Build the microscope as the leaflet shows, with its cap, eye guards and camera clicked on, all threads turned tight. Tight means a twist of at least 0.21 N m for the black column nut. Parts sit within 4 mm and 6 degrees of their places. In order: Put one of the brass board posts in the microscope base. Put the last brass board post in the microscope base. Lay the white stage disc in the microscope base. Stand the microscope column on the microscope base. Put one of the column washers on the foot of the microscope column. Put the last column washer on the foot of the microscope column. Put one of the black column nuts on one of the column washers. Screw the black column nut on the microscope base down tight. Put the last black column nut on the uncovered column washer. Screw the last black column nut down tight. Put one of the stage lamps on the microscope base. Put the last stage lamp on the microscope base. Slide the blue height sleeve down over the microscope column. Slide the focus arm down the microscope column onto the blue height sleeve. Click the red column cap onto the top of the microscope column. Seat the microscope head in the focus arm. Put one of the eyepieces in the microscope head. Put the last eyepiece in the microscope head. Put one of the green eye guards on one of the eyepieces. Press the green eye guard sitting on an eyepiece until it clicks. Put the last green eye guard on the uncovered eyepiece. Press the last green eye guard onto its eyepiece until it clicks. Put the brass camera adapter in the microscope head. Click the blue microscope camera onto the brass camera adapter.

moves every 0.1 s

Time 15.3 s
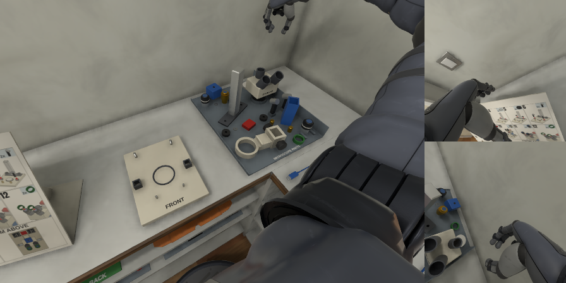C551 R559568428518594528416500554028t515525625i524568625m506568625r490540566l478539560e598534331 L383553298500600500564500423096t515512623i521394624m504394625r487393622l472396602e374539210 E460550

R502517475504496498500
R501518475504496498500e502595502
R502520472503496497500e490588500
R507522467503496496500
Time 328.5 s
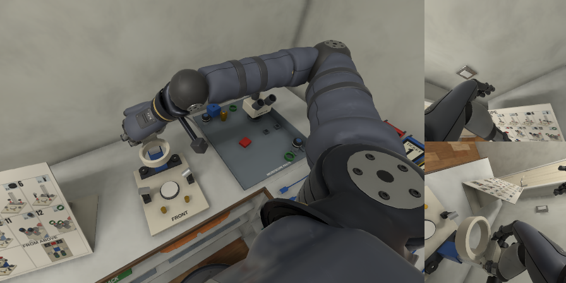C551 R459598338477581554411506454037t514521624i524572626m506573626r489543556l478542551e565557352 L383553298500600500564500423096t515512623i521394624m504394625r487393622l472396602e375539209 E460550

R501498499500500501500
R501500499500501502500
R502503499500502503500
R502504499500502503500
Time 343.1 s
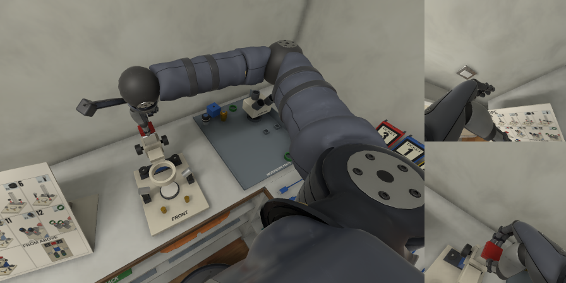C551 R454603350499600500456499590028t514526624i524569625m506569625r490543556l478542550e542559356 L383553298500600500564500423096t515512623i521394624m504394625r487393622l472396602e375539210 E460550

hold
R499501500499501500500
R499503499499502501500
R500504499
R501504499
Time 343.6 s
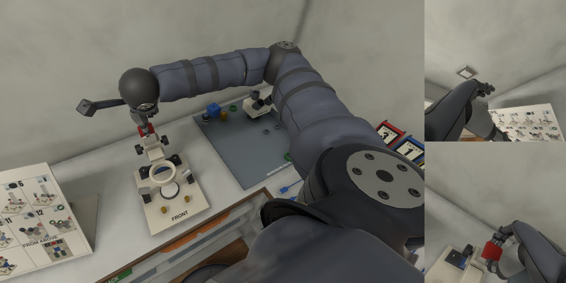C551 R454604350498600499458500591028t514526624i524569625m506569625r490543556l478542550e542559356 L383553298500600500564500423096t515512623i521394624m504394625r487393622l472396602e375539210 E460550

R500505500
R500505500
R500505500
R500504500
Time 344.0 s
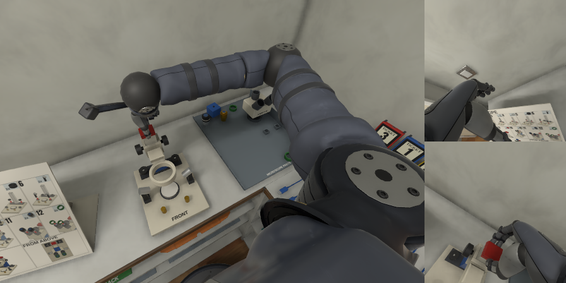C551 R454606350498600499458500591028t514526624i524569625m506569625r490543556l478542550e542560356 L383553298500600500564500423096t515512623i521394624m504394625r487393622l472396602e375539210 E460550

R500503500
hold
hold
hold
R500501499t506539483i497478493m500482493l500500501
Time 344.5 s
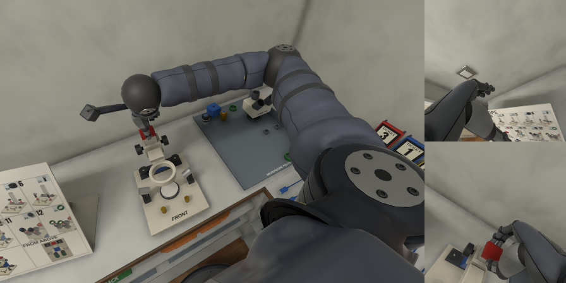C551 R454607350498600499458500591028t514526624i523568625m506569624r490543556l478542551e542561356 L383553298500600500564500423096t515512623i521394624m504394625r487393622l472396602e375539210 E460550

R500504499t507545478i497475491m500478491
R500507500t507546476i497474490m499477490
R500508500l501500500
R500511500t507546476
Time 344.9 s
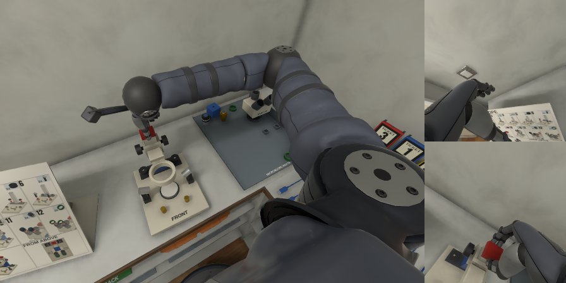C551 R453608350497600500457499591027t514526624i522568625m505569624r490543556l478542551e542562356 L383553298500600500564500423096t515512623i521394624m504394625r487393622l472396602e374539210 E460550

R500514500
R501516500
R501518500
R500519500
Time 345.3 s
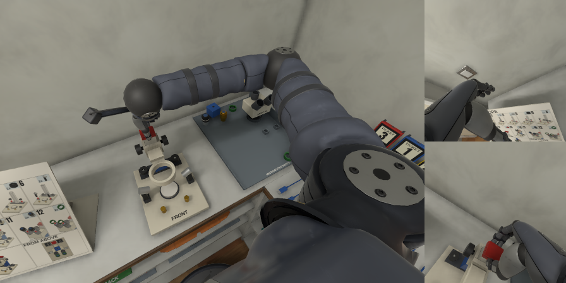C550 R453609351496600501458498591027t514526624i522568625m505569624r490543556l478542551e542562356 L383553298500600500564500423096t515512623i521394624m504394625r487393622l472396602e374539210 E460550

R500520500
hold
R501521500
R501522500
hold
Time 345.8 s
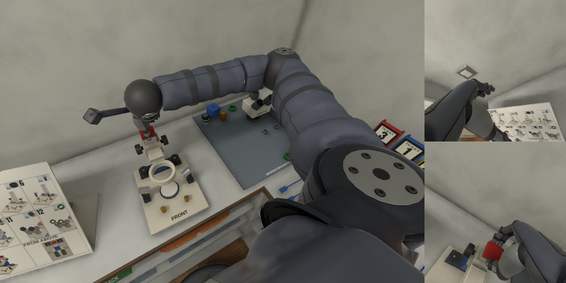C550 R453609351496600501458497591027t514526624i522568625m504568623r490543556l478542551e542563357 L383553298500600500564500423096t515512623i521394624m504394625r487393622l472396602e374539211 E460550

hold
hold
R502509500
R502498500t505537485i499481494m501483494
R502497500498500498500t501513497i500493499m500494498
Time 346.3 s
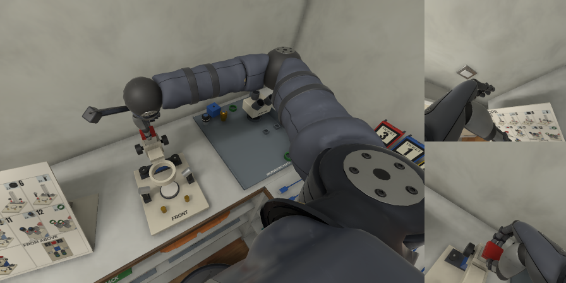C551 R454608350497600500457499591028t514526624i522568625m505568624r490543556l478542551e542562356 L383553298500600500564500423096t515512623i521394624m504394625r487393622l472396602e375539210 E460550

Rt499499500i499500500m499500500
Rt499499500i499502500m499502500
Rt499498499i499503499m500502499
Rt500496499i500503499m500503499
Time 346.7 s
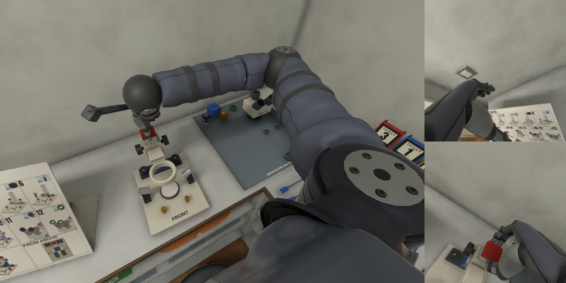C551 R454608350498600499457500591033t514523624i522572625m505572624r490543556l478542551e543562356 L384553298500600500564500423096t515512623i521394624m504394625r487393622l472396602e375539210 E460550

Rt500491500i501508500m501508500r500498503l501498502
Rt501493501i501508501m501509501r500499503l500499503
Rt501496501i501503501m501505502r500498506l500498506
Ri501499500m501499501r500499503
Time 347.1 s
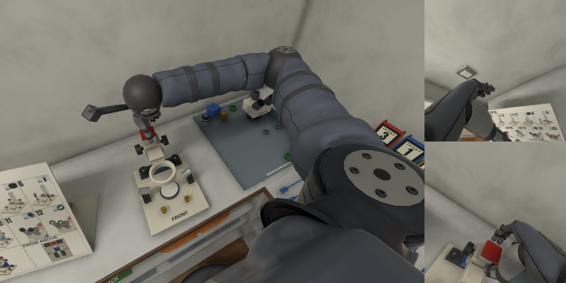C551 R454608350498600499458500591049t514515624i523579626m506580625r490542560l478540554e543562356 L383553298500600500564500423096t515512623i521394624m504394625r487393622l472396602e375539210 E460550

R500498500t500496500i501503500m501502500l500500502
R501489501t500487500i500513500m500511500r500500502l500500502
R504481503t500480500i500521500m500520500
R513480510t501479499i500517500m500521500l501499502
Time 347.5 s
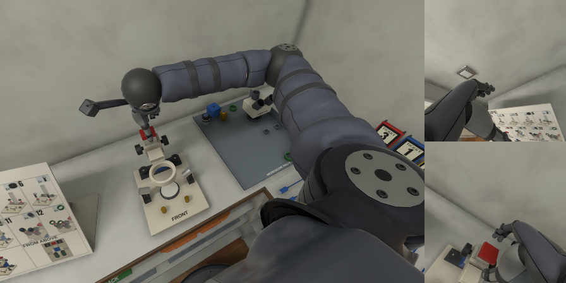C551 R455603350498600499457500591073t515503625i524592626m506591626r490541563l478539558e543560356 L383553298500600500564500423096t515512623i521394624m504394625r487393622l472396602e375539209 E460550

R525483517r500500502l501500501
R535486525499500499500i500505499l501500501e542490497
R541488530t500499500m500501500r500500502e548489493
R543491532498499499500
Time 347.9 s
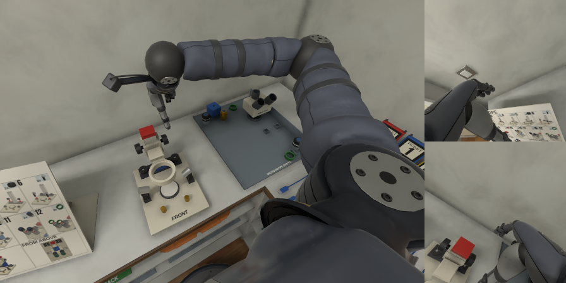C551 R468596360499600498458501591096t515490624i524603625m506604625r490541565l479539559e559555354 L383552298500600500564500423096t515512623i521394624m504394625r487393622l472396602e375539210 E460550

R543494531498499498500i500501500r500499501
R543500531498499498500
R543504531498499498500
R543508532
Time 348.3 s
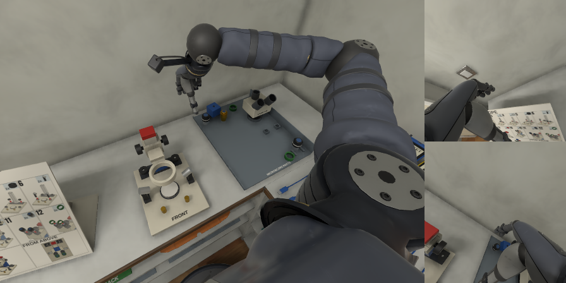C551 R487596373501600495456505590096t515490624i524604625m506604625r490540566l479539560e578556348 L383553298500600500564500423096t515512623i521394624m504394625r487393622l472396602e375539210 E460550

R543509532498499499500
R544510531498499498500
R543510531498499498500
R543510531498499498500
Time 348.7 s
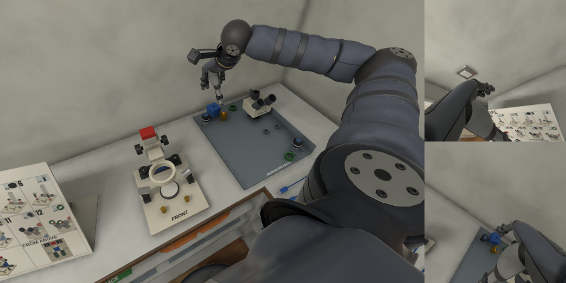C551 R505600386504600492455509589096t515490624i524604625m506604625r490540566l479539560e591556340 L383553298500600500564500423096t515512623i521394624m504394625r487393622l472396602e375539210 E460550

R543509532
R543509532499500498500
R543509531498499498500
R542510531498499498500
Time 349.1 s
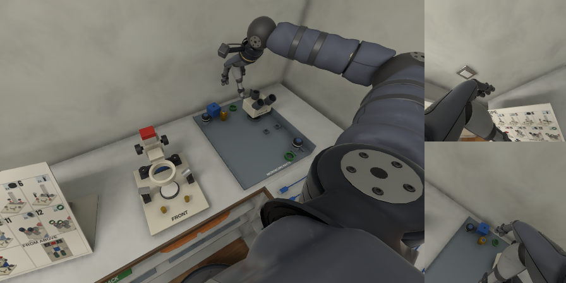C551 R524604400506599489454513588096t515490624i524604625m506604625r490540566l479539560e597556335 L383553298500600500564500423096t515512623i521394624m504394625r487393622l472396602e375539210 E460550

R542510531
R542512531499500499500
R543514530499499498500
R540520528499499498500
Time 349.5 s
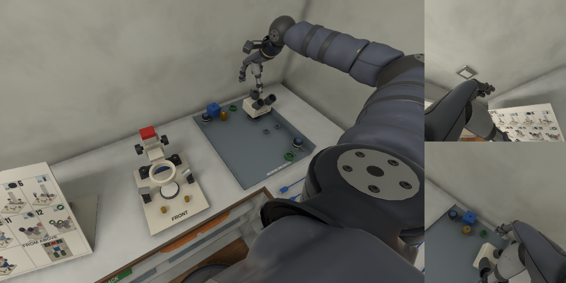C551 R542609413508599486453516587096t515490624i524604625m506604625r490540566l479539560e598556334 L383553298500600500564500423096t515512623i521394624m504394625r487393622l472396602e375539210 E460550

R535524526
R527523520e495502505
R518519513e496501504
R509510506e498500502
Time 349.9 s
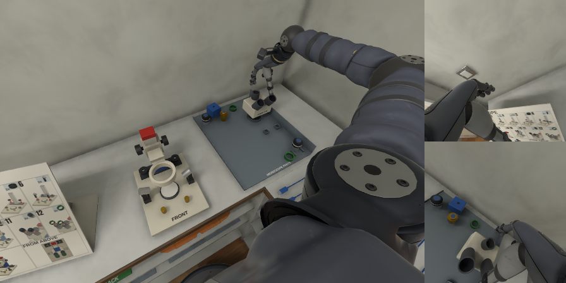C551 R554619421509599486453517587096t515490624i524604625m506604625r490540566l479539560e595557336 L383553298500600500564500423096t515512623i521394624m504394625r487393622l472396602e375539209 E460550

Re499500501
hold
hold
hold
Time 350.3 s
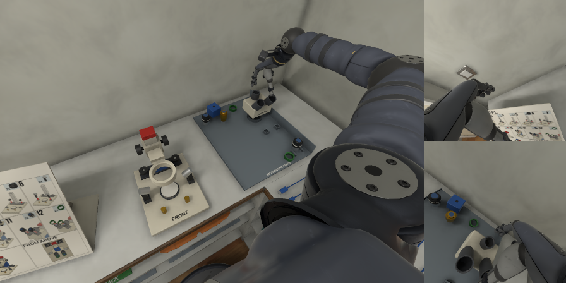C551 R555620422509599486453517587096t515490624i524604625m506604625r490540566l479539560e595558336 L383553298500600500564500423096t515512623i521394624m504394625r487393622l472396602e375539210 E460550

hold
R499511500501500501500
R498521501501500502500
R498526501501500502500
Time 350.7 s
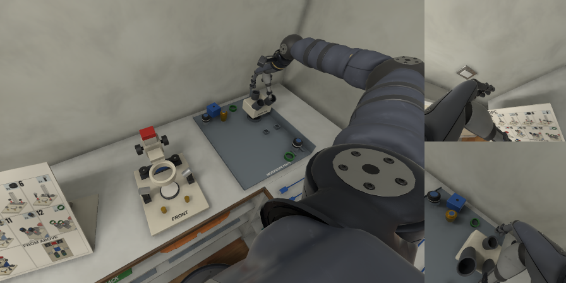C551 R555626422508599487453515587096t515490624i524604625m506604625r490540566l479539560e595558337 L383553298500600500564500423096t515512623i521394624m504394625r487393622l472396602e375539210 E460550

R498527501
R499528500
R500527500
R500522499
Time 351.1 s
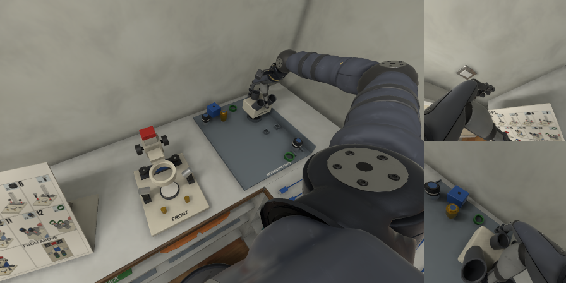C551 R554637422507599487453515587096t515490624i524604625m506604625r490540566l479539560e593561338 L383553298500600500564500423096t515512623i521394624m504394625r487393622l472396602e375539209 E460550

R500516499
R501508500
hold
hold
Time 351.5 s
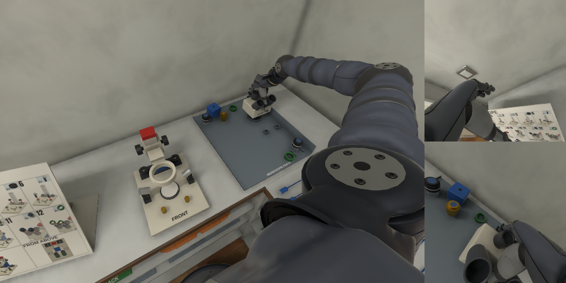C551 R554640422507599487453514587096t515490624i524604625m506604625r490540566l479539560e592562339 L383553298500600500564500423096t515512623i521394624m504394625r487393622l472396602e375539209 E460550

R500500499t500506501i500499501m500496500
Rt500514501m500488500
hold
Rt500497500i500501500m500488500
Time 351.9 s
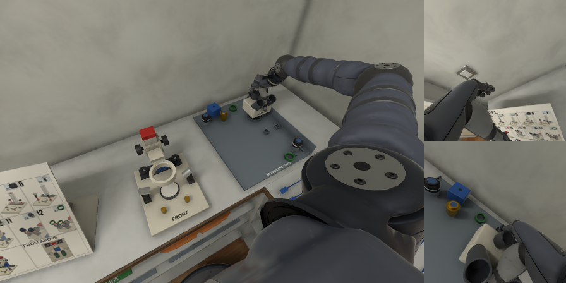C551 R554640422507599487453514587087t515498624i524603625m506596625r490540566l479539560e592562339 L383553298500600500564500423096t515512623i521394624m504394625r487393622l472396602e375539209 E460550

Rt500507501i500496501m500496500
Rt501530500i499486503m500488499r500500498l500500498
Rt502551495i499477504m500479498r500500497
Rt503552492i499477503m499473496r500500497l501500497
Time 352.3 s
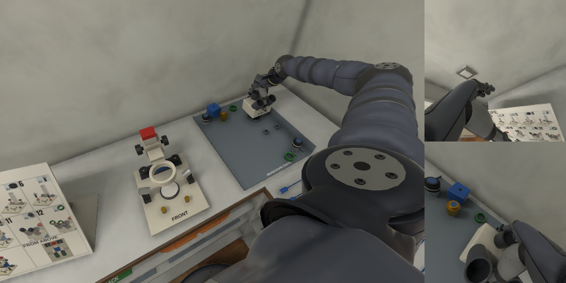C551 R554640422507599487453515587081t515501625i524598627m506596625r490540564l479539558e592562339 L383553298500600500564500423096t515512623i521394624m504394625r487393622l472396602e375539209 E460550

Rr500500497
Rr500500497l501501497
Ri499480502r500500497
R501495499r500500497l500500498
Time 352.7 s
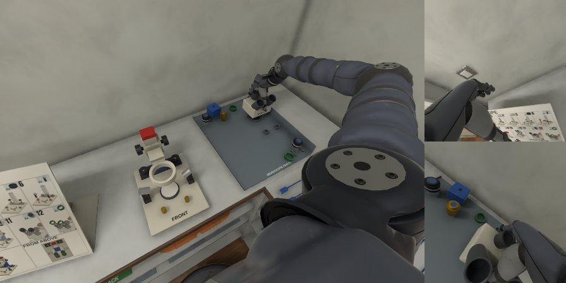C551 R554640422507599487453515587080t515501625i524597627m506595625r491540560l479540554e592562339 L383553298500600500564500423096t515512623i521394624m504394625r487393622l472396602e375539209 E460550

R500490499r500500497l500500498
R500484501
R499479501
R499479499m500473496r499501499l500501499
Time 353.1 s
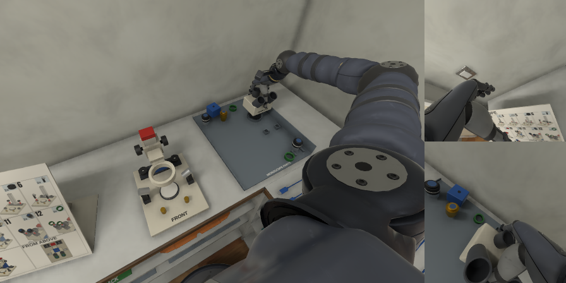C551 R554636422507599487453515587080t516501625i524597627m506595625r491540558l479540553e593561337 L383553298500600500564500423096t515512623i521394624m504394625r487393622l472396602e374539209 E460550

R499479499
R499484499
Ri498481502r500501499l500501499
hold
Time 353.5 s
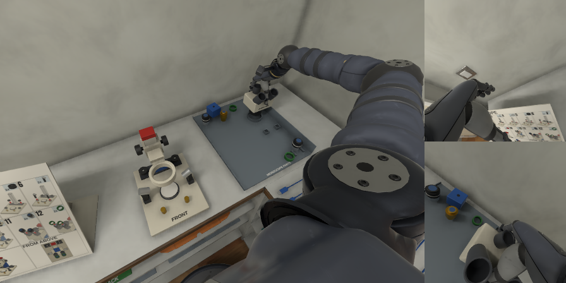C551 R554633422507599487453515587080t516501625i524597627m506595625r490541557l478541552e594560337 L383553298500600500564500423096t515512623i521394624m504394625r487393622l472396602e374539209 E460550

hold
R499495499r500502499
hold
R494493493
R486489484
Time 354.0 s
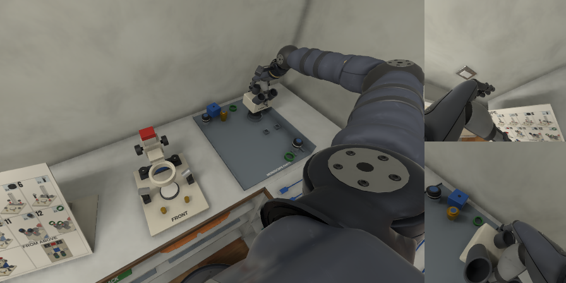C551 R552632420507599487453515587080t516501625i523597627m506595625r490543556l478542551e594560336 L383553298500600500564500423096t515512623i521394624m504394625r487393622l472396602e374539209 E460550

R477484474
R471480468
R468478464
R468479464
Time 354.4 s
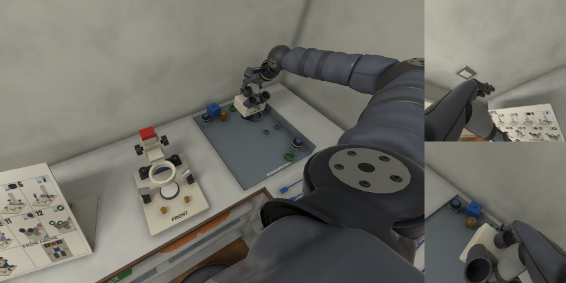C551 R541626407507599488453514587080t516501625i523597627m506595625r490543556l478542551e599557333 L383553298500600500564500423096t515512623i521394624m504394625r487393622l472396602e375539209 E460550

R469480465t501551491i499482502
R468480465
R468480465
R468480464
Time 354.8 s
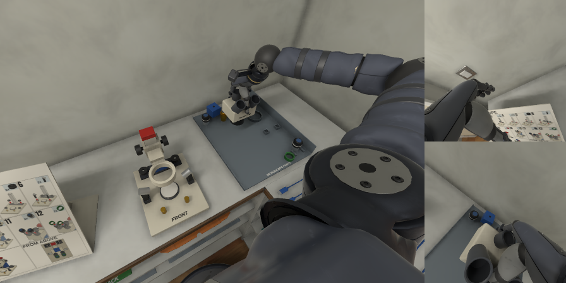C551 R527619393507599488453514587080t515501625i523597627m506596625r490543556l478542551e601556331 L383553298500600500564500423096t515512623i521394624m504394625r487393622l472396602e374539209 E460550

R468479464
R468480464499501500500
R468480465
R468481465
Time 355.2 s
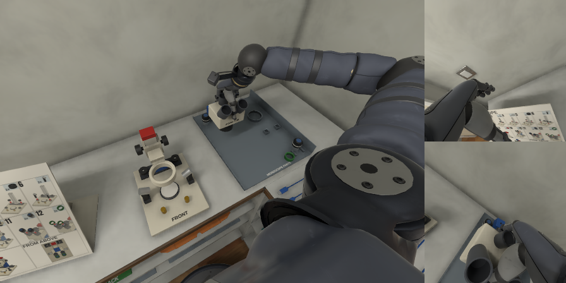C551 R514612378507599488454514588080t514501625i523597627m506596625r490543556l478542551e598557333 L383553298500600500564500423096t515512623i521394624m504394625r487393622l472396602e375539209 E460550

R468480465e485499513 Le500501500
R469480465500500500500e482498515
R468479465t503550492e478499517
R468481464e473499519
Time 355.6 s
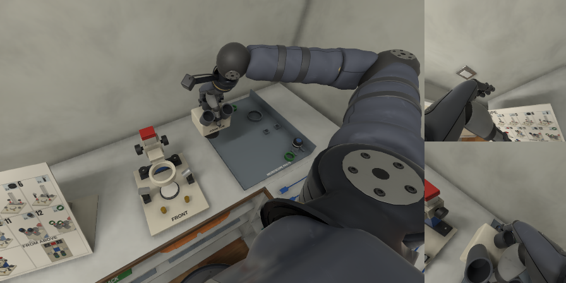C551 R500605364507599488454514588080t514501625i523597627m506596625r490543556l478542551e591556339 L383553298500600500564500423096t515512623i521394624m504394625r487393622l472396602e375539209 E460550

R468481465
R469481465
R469481465
R468480465
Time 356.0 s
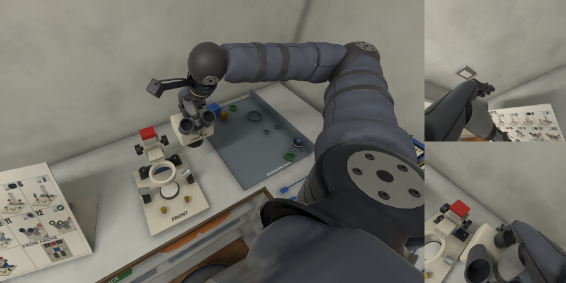C551 R487599349507599488454514588080t514501625i523597627m506596625r490543556l478542551e577556348 L383553298500600500564500423096t515512623i521394624m504394625r487393622l472396602e375539209 E460550

R468481465
R468484464e449492515
R469492464500501499500e448495513
R469502465t504550492i499483503e446499508
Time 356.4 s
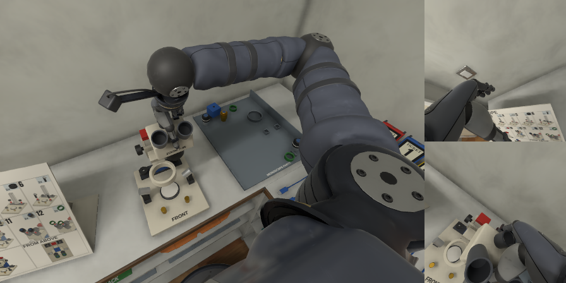C551 R473596335507599488455514588080t514501625i524597627m506596625r490543556l478542551e556555354 L383553298500600500564500423096t515512623i521394624m504394625r487393622l472396602e375539209 E460550

R473511469e456504505
R480514477e466506501
R489511486e480506500
R496504494e494503501
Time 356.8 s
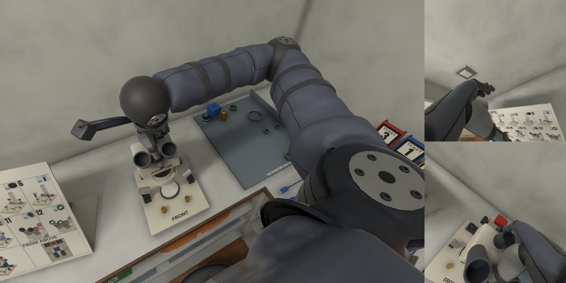C551 R466601326508599488455514588082t516500625i524599626m507595626r490543556l478542551e541557356 L384553298500600500564500423096t515512623i521394624m504394625r487393622l472396602e375539209 E460550

Re499498500
hold
hold
hold
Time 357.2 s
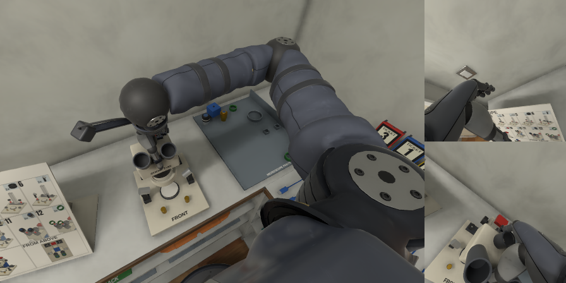C551 R466602326508599488455514588082t515500625i524599626m506595626r490543556l478542551e540557356 L384553298500600500564500423096t515512623i521394624m504394625r487393622l472396602e375539209 E460550

hold
R501496499
hold
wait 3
R500498499
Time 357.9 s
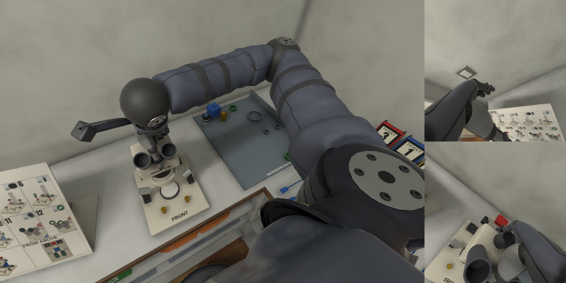C551 R466602326508599488455514588082t515500625i524599626m506595626r490543556l478542551e540557356 L383553298500600500564500423096t515512623i521394624m504394625r487393622l472396602e375539209 E460550

R501500500
R501502501
R501502501
R501502501499500500500
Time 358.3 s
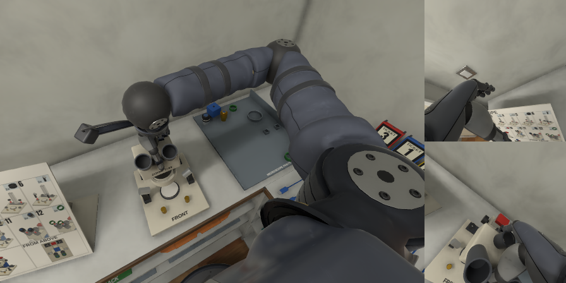C551 R466604327508599488455514588082t515500625i524599626m506595626r490543556l478542551e541558355 L383553298500600500564500423096t515512623i521394624m504394625r487393622l472396602e375539209 E460550

R501501500
R500501500500500500500
R500502499
R500502499t503552492i499482503m499474497
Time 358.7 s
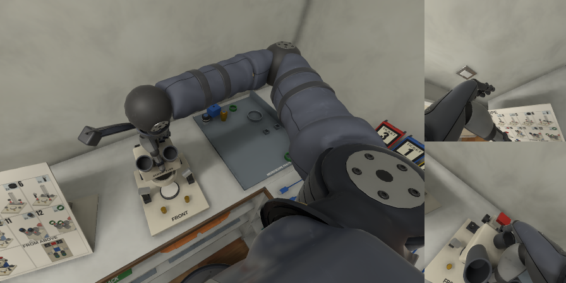C551 R466606327508599487455515588082t515500625i524599627m506594626r490543556l478542551e541560356 L383553298500600500564500423096t515512623i521394624m504394625r487393622l472396602e375539209 E460550

R500503500
R500502500
R500502500
R500501500
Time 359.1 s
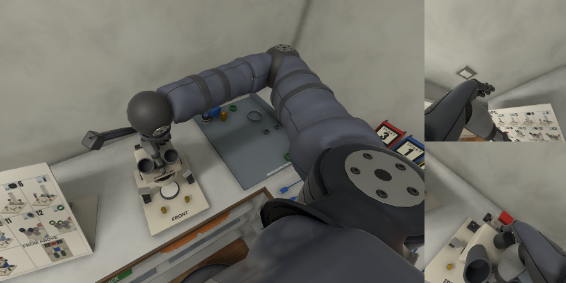C551 R466609327508599487455515588082t515500625i524599627m506594626r490543556l478542551e541561355 L384553298500600500564500423096t515512623i521394624m504394625r487393622l472396602e375539209 E460550

R500502500
R500502500
R500502500
R500502500
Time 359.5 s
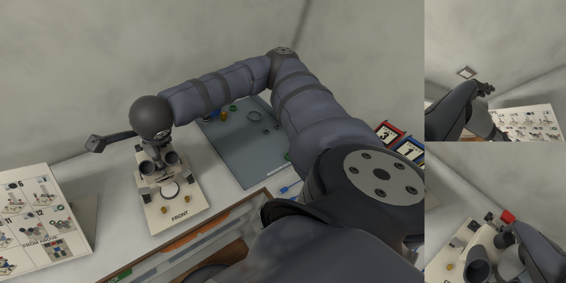C551 R466611327508599487455515588082t515499625i524599627m506594626r490543556l478542551e542562355 L384553298500600500564500423096t515512623i521394624m504394625r487393622l472396602e375539209 E460550

R500502500
R500502500
R500502500
R500502500
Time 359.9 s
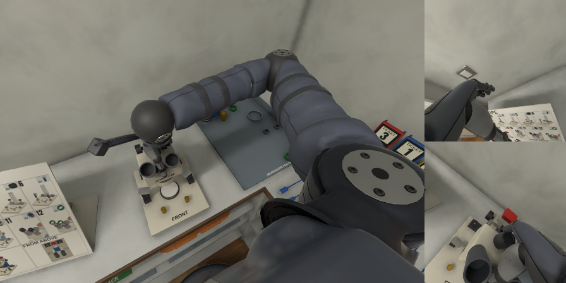C551 R466613327508599487455515588082t516499625i524598627m506594626r490543556l478542551e542564355 L383553298500600500564500423096t515512623i521394624m504394625r487393622l472396602e375539210 E460550

R500503500
R500503500
R500502500i499484503m500475497
hold
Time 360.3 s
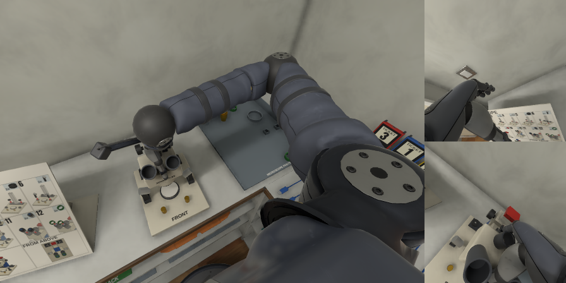C551 R466616327508599487455515588082t516499625i524599627m506594626r490543556l478542551e542565355 L383553298500600500564500423096t515512623i521394624m504394625r487393622l472396602e375539210 E460550

R500496500
hold
hold
hold
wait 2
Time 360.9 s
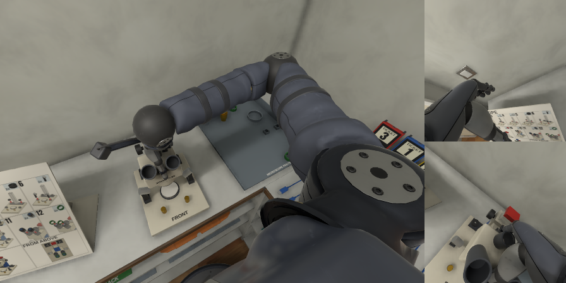C551 R466616327508599487455515588082t516499625i524599626m506594626r490543556l478542551e542565355 L383553298500600500564500423096t515512623i521394624m504394625r487393622l472396602e375539210 E460550

R500500500t501536498i499490502m500483499
Rt500508501i500498501m500496500
Rt500499500i500501500m500501500
Rt500499500i500502499m500503500
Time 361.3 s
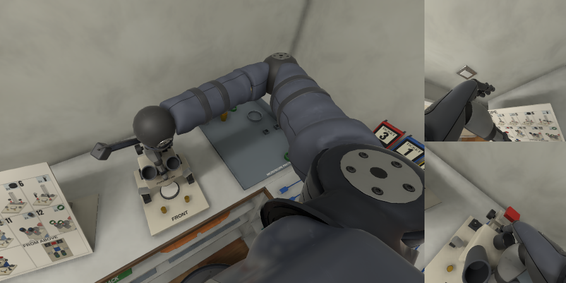C551 R466616327507599488455514588087t515495624i524599626m506595626r490543556l478542551e542565355 L383553298500600500564500423096t515512623i521394624m504394625r487393622l472396602e375539210 E460550

Rt500499500m500504500
Rt500499501m500504500
hold
hold
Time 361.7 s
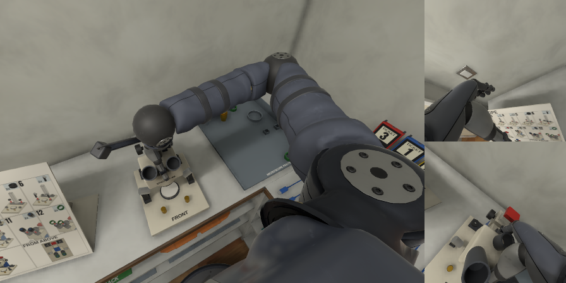C551 R466616328508599487455515588092t515492624i524598627m506599626r490543556l478542551e542565355 L383553298500600500564500423096t515512623i521394624m504394625r487393622l472396602e375539210 E460550

R500497499t501502500
R500487499i500504499
R500477500t501502500
R500472500t500499500m500502500r500499501l500500501
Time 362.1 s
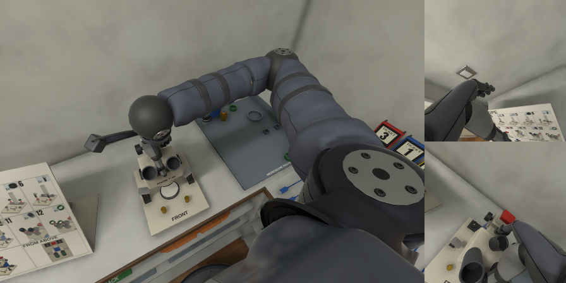C551 R466609327508599487455515588091t516494624i524602626m506599626r490543556l478542551e541563355 L383553298500600500564500423096t515512623i521394624m504394625r487393622l472396602e375539210 E460550

R501470502t499506500i500498499m500496499r500497510l501497509
R503470508t499512500i500490500m500490499l501497508
R506471518500498500500i500490500m500490500
R510471529501495500500t500510500i500489500m500488500
